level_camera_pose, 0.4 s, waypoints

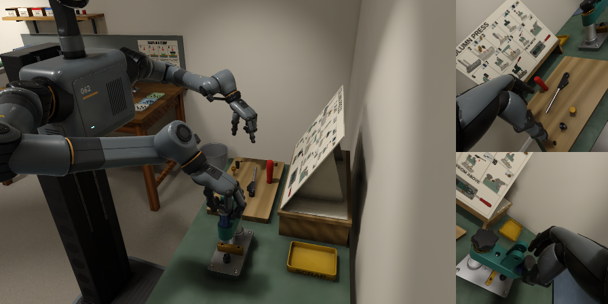R -30 535 667, 2 100 -1, 94 -2 -35, 43, tips 17 17 124, 26 76 124, 6 76 125, -13 40 66. L 39 568 1158, -1 100 0, -80 -1 60, 55, tips 16 1 125, 28 -96 127, 6 -45 93, -13 -41 66. Base. Camera 742, -2 48 87, 100 4 0
R492634417502600499594498465043t500500500i500500500m500500500r500500500 L510642540499600500420499560055t500500500i500500500m500500500r500500500 B500500500

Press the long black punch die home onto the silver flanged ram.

R492634417502600498594498465042r500501499 L510642540499600500420499560068t500512496i501491497m500502482r500500499
